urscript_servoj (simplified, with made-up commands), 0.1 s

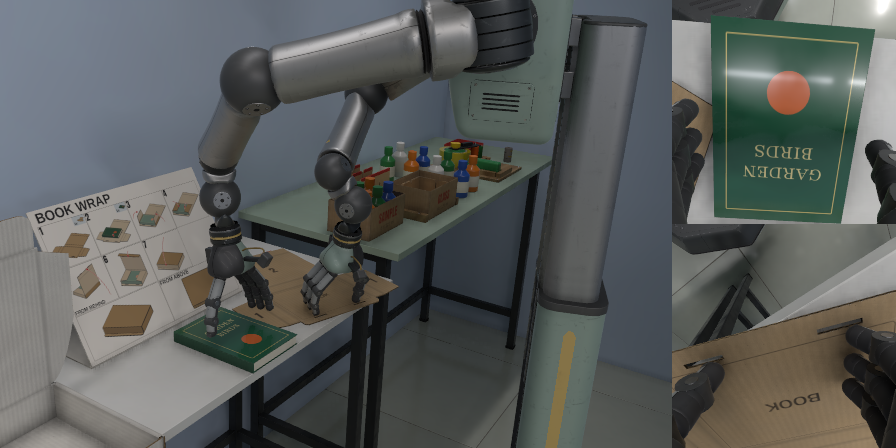R joints 57 19 -109 99 -70 -46 129, 351 -87 22, 15 -11 -98, 75 67 4, 92, tips 0 -56 145, 23 54 146, 0 54 147, -23 54 147. L joints 78 12 -122 70 -61 6 42, 496 120 62, -16 6 -99, 33 94 0, 126, tips 0 73 145, 23 -71 147, 0 -71 147, -23 -71 146. Torso joints 874. Base. Camera 43 1305 704, 21 -92 -34, -97 -23 4
right: servoj([0.9898, 0.3277, -1.9100, 1.7223, -1.2135, -0.7965, 2.2568])
right: rq_move(70)
right: set_thumb([0.000, -0.056, 0.145])
right: set_index([0.023, 0.054, 0.146])
right: set_middle([0.000, 0.054, 0.147])
right: set_ring([-0.023, 0.054, 0.147])
left: servoj([1.3548, 0.2096, -2.1351, 1.2285, -1.0559, 0.1052, 0.7354])
left: rq_move(0)
left: set_thumb([0.000, 0.073, 0.145])
left: set_index([0.023, -0.071, 0.147])
left: set_middle([0.000, -0.071, 0.147])
left: set_ring([-0.023, -0.071, 0.146])
set_torso([0.874])
set_base([0.000, 0.000, 0.0000])

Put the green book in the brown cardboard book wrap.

right: servoj([0.9869, 0.3205, -1.9110, 1.7087, -1.2163, -0.7904, 2.2547])
right: set_thumb([0.000, -0.055, 0.145])
right: set_index([0.023, 0.054, 0.147])
left: servoj([1.3511, 0.2166, -2.1352, 1.2294, -1.0448, 0.0973, 0.7314])
left: set_thumb([0.000, 0.074, 0.145])
left: set_index([0.023, -0.073, 0.147])
left: set_middle([0.000, -0.073, 0.147])
left: set_ring([-0.023, -0.073, 0.146])
set_base([0.000, 0.000, 0.0002])
